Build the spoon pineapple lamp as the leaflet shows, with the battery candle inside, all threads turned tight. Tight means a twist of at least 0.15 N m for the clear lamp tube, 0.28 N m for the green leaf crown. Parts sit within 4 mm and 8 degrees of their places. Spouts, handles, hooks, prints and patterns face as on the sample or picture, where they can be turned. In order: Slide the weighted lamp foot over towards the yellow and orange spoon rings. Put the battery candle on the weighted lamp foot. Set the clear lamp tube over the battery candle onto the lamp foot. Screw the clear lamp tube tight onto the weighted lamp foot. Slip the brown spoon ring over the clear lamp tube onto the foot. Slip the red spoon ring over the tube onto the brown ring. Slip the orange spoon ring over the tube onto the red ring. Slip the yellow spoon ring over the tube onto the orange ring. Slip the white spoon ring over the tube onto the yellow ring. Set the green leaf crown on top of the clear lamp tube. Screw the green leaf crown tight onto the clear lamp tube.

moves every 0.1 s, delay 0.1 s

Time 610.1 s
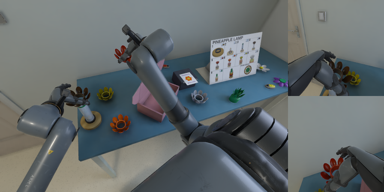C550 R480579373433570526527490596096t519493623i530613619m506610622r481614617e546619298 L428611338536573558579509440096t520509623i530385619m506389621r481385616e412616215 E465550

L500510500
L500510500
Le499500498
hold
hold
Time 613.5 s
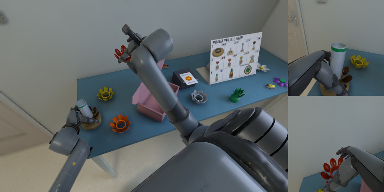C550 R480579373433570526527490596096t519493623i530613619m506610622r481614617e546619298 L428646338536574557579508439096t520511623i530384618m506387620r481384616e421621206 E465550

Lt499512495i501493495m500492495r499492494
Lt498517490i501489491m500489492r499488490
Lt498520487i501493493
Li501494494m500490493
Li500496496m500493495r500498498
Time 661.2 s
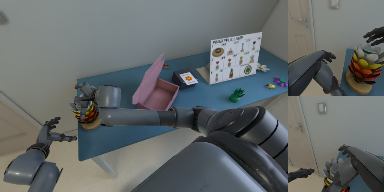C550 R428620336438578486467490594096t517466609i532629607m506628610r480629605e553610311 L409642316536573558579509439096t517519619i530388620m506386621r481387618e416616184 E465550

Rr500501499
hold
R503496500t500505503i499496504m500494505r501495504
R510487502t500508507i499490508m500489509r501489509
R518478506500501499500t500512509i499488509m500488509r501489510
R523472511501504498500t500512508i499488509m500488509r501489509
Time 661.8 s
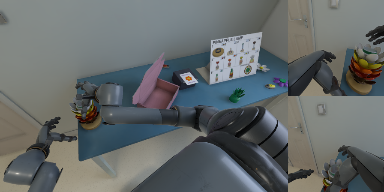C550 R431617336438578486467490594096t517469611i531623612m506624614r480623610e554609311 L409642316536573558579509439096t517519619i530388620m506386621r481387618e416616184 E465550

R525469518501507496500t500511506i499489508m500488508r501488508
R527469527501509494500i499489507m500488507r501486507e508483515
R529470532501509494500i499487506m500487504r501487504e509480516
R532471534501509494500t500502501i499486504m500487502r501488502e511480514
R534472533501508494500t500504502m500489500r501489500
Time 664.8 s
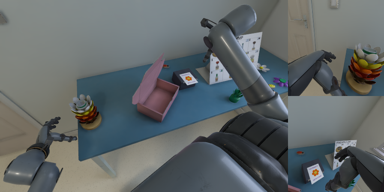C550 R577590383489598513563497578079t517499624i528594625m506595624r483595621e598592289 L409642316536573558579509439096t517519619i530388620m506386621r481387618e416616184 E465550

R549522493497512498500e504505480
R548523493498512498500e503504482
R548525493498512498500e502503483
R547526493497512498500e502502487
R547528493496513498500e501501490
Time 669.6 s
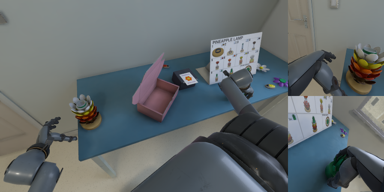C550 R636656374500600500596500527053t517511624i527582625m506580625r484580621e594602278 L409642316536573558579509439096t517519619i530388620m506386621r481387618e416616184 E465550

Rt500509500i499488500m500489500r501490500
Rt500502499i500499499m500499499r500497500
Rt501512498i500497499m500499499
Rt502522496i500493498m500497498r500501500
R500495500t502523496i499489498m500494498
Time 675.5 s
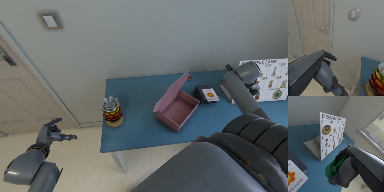C550 R627639365500600500596500527042t517516624i526574625m506574625r486567621e597601268 L409642316536573558579509439071t517513622i529395623m506456576r487460568e416616184 E465550

hold
hold
hold
Rt503525495i499487498m500489497
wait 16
R497496500500496500500 L508507508499502499500t500495501i500503501
R493492499500491500500 L516515516498505497500t500487502i499512502
R489488499500486500500 L525522525497508495500t499483501i498517501
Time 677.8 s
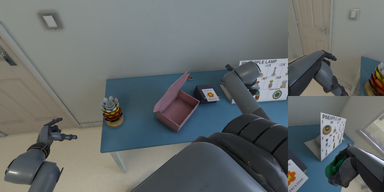C550 R627638365500600500596500529042t517516624i526574625m506574625r486567621e597601268 L410643318537573557578508439070t517512622i529395624m506456575r487460567e416616185 E465550

R487486499500483500500 L530527530496509494500t500486501
R486485499500481500500 L533529533496509494500t500498500i500501500
R485485499500481500500 L532529533496510494500t500492500i499507500m500500498r500500499
R484484498500481500500e507489486 L530527530496509495500t500497500i500504500m500501500r500499500e496498538
R484484498500481500500e508488487 L526523525497507496500r500499500
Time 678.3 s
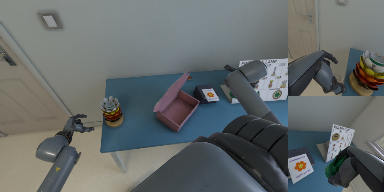C550 R620631364501600500582500557042t517516624i526574625m506574625r486567621e600597260 L427657333553572545567496426046t517496624i527411625m506456575r487460567e415618203 E465550

R484485499500481501500 L520520518498504497500t500501500m500500501r500500501
R483485499500481501500 L515516512499502499500
R483486498500481500500 L508508505499501500500
R483485498500481500500
R482485498500480500500
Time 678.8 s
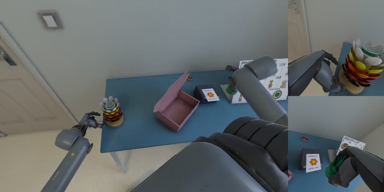C550 R611623364501600500557500582042t517516624i526574625m506574625r486567621e603592254 L437666341560571538561491422041t517493624i527415625m506456575r487460567e416618215 E465550

R481485498500480500500
R481487498500481501500 L500500500
R481487499500482501500
R480486499500481500500
R479486499500481500500
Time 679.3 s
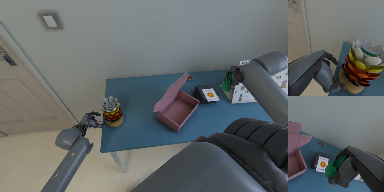C550 R601616363500600500524500597042t517516624i526574625m506574625r486567621e605587252 L437666341560571538561490422041t517493624i527415625m506456575r487460567e416618215 E465550

R479486498500481500500e500501504
R478487498500481501500e498506506
R478488499500481501500e500501507
R478488499500481500500
R477487498500481500500
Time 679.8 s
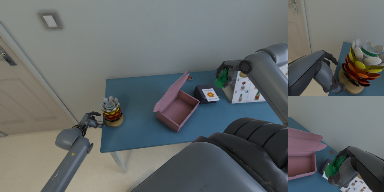C550 R589609362500600500488500599042t517516624i526574625m506574625r486567621e606587254 L437666341560571538561490422041t517493624i527415625m506456575r487460567e417618215 E465550

R476488498500481500500
R475488498500481500500
R475489498499481500500
R474488499499481500500
R474489499500481501500
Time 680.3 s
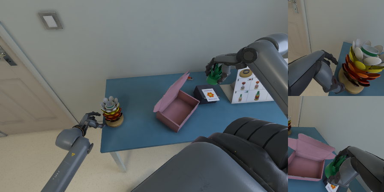C550 R576603361501600500454501589042t517516624i526574625m506574625r486567621e608584259 L437667341560571538561490422041t517493624i527415625m506456575r487460567e417618215 E465550

R473490498500481501500
R472490498500481500500
R472491498500481500500
R472491498500481500500
R471492498500481501500
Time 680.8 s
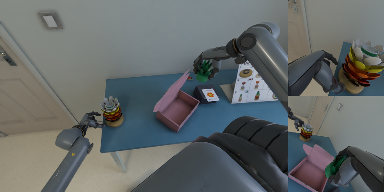C550 R562598360501600500425501567042t517516624i526574625m506574625r486567621e609582269 L437667341560571538561490422041t517493624i527415625m506456575r487460567e417618215 E465550

R470492498500481501500
R469493498500481500500m500489496
R469494498500481500500
R469495497499481500500
R468495497500481500500e496487526
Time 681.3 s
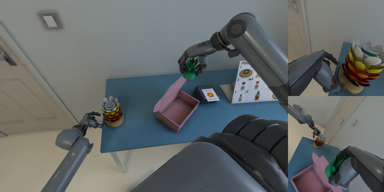C550 R546594359501600500407501536041t517516624i526574625m506573625r486567621e608578281 L437667341559571538561490422041t517493624i527415625m506456575r487460567e417618215 E465550

R468496498500481500500e495485527
R468497498500481501500e493486527
R467497497500481501500
R467498497500481500500
R466500497500481500500
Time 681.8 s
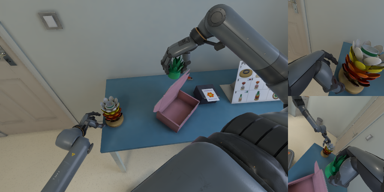C550 R528592358501600500400501501041t517516624i526574625m506573624r486567621e604571296 L437667341559571538561490422041t517493624i527415625m506456575r487460567e417618215 E465550

R466501497500481501500
R466502497500481501500
R466502497500481501500
R466503497500481501500
R466505497500481501500
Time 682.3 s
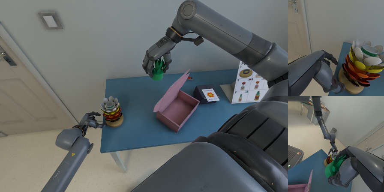C550 R510593357501600499406501465041t517516624i526574625m506573624r486567621e596562312 L437667341559571538561490422041t517493624i527415625m506456575r487460567e417618215 E465550

R466506496500481500500
R465507496500481500500
R466508497500481501500e464513525
R465509496501481501500e463513522
R466510496501481500500e460513520
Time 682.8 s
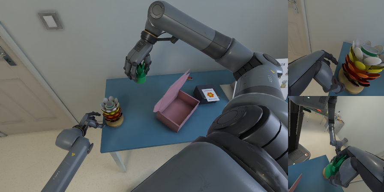C550 R492596355501600499425500434041t517516624i526574625m506573624r486567621e579566327 L437667341559571538561490422041t517493624i527415625m506456575r487460567e417618215 E465550

R467512496500481500500e459513517
R468514496500481500500
R468515497500481501500
R469517497501481501500 L500500500
R470518496501481500500
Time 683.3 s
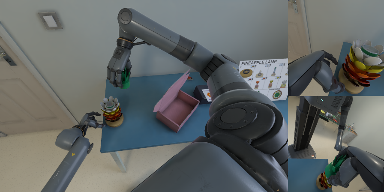C550 R472604353501600499456500410041t517516624i526574625m506573624r486567621e553574336 L437667341559571538561490422041t517493624i527415625m506456575r487460567e417618215 E465550

R471520496501481500500e462501505
R474521497500483500500e466494505
R485513498500489500500e480494503
R495504499
hold
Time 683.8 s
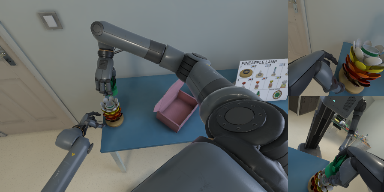C550 R461613352502600500482500402041t517516624i526574625m506573624r486567621e539573338 L437667341560571538561490422041t517493624i527415625m506456575r487460567e417618215 E465550

R503500500500501501500
R502500500
R499500500
R497501499500499500500
R490511499500492500500
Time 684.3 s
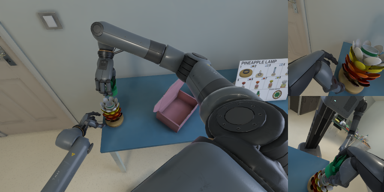C550 R461613352500600500482500402041t517516624i526574625m506573624r486567621e539573338 L437667341560571538561490422041t517493624i527415625m506456575r487460567e417618215 E465550

R483522498500485500500e472496500
R482529498500483500500e470496499
R487528499501486500500
R494525499501489500500
R499519499501493500500
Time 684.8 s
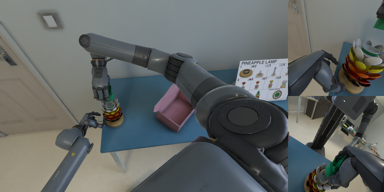C550 R454624351501600500505500400041t517516624i526574625m506573624r486567621e528573337 L437667341560571538561490422041t517493624i527415625m506456575r487460567e417618215 E465550

R501511500
R500504500t501525495i500488498
hold
hold
hold
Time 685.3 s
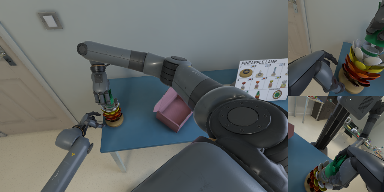C550 R454630351501600500511500401041t516516624i526574625m506574624r486567621e524575336 L437667341560571538561490422041t517493624i527415625m506456575r487460567e417618215 E465550

hold
L505504503
L510509506
L513511508
L513510508
